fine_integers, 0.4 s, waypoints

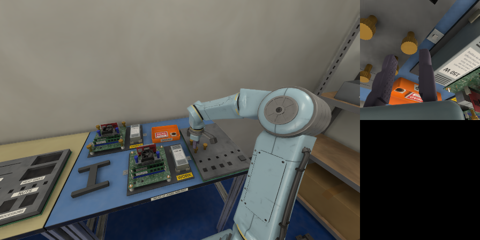R 479 -51 64, 0 0 -100, -72 69 0, 31. Camera 26 160 526, 82 -23 -53, -28 -96 0
47919,-5105,6372,-12338,28842,-29,3139

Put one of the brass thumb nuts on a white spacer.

48162,-5344,3818,-12308,28858,-28,3139
